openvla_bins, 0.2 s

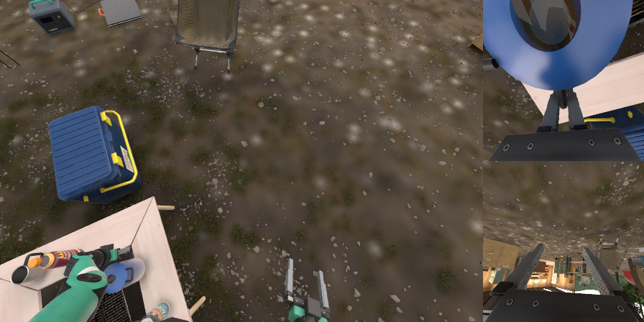R 192 329 545, 26 -42 87, -94 -32 12, 80. L -531 405 820, -2 27 96, -98 18 -7, 12. Base. Camera 1398, 0 -36 -93

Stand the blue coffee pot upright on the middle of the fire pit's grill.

128 128 128 128 128 128 255 128 127 128 127 128 128 20 128 128 128
